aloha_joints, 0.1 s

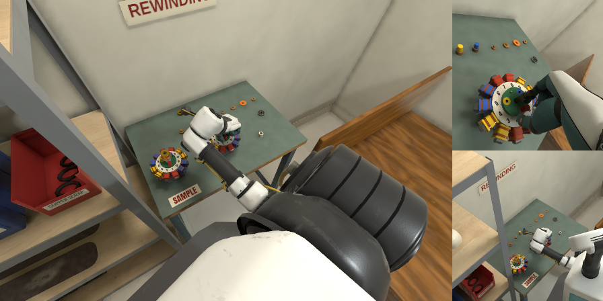R joints 5 12 102 -27 -96 73, 390 -397 911, 1 -4 -100, 20 -98 4, 11, tips 14 28 125, 15 64 125, 7 44 74, -10 40 66, -22 39 59. Torso joints 436. Base. Head -45 55. Camera 36 -49 1528, 40 -40 -82, -71 -71 0
[0.079, 0.207, 1.772, -0.468, -1.682, 1.272, 0.12, 0.014, 0.028, 0.125, 0.015, 0.064, 0.125, 0.007, 0.044, 0.074, -0.010, 0.040, 0.066, -0.022, 0.039, 0.059, 0.436, 0.000, 0.000, 0.000, -0.784, 0.965]

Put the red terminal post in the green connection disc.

[0.071, 0.222, 1.757, -0.416, -1.678, 1.287, 0.23, 0.014, 0.028, 0.125, 0.012, 0.087, 0.127, 0.007, 0.044, 0.074, -0.010, 0.040, 0.066, -0.021, 0.039, 0.060, 0.436, 0.000, 0.000, 0.000, -0.784, 0.965]
